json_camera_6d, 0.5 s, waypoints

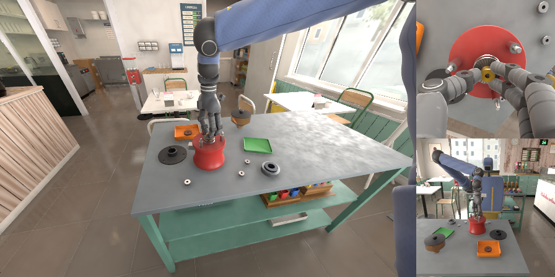R 1 -29 624, 0 82 57, 59 46 -66, 11, tips 0 -18 176, 15 17 177, -15 16 178. Camera 1335, 0 -82 -57
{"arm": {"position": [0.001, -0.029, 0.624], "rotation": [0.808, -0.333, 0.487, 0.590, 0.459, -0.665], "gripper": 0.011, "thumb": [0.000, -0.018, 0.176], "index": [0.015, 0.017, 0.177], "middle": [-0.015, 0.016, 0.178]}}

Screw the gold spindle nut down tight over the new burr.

{"arm": {"position": [0.004, -0.028, 0.622], "rotation": [0.949, 0.177, -0.261, -0.316, 0.538, -0.781], "gripper": 0.000, "thumb": [0.000, -0.009, 0.173], "index": [0.015, 0.010, 0.175], "middle": [-0.015, 0.011, 0.176]}}
